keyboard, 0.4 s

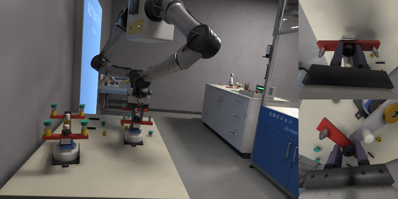R -58 273 1276, -1 100 0, -45 0 -89, 36. L -29 273 1019, 0 100 0, -100 0 8, 27. Base. Camera 439, 2 18 98, 100 -10 0

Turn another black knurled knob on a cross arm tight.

R> q23 L> e23 x27
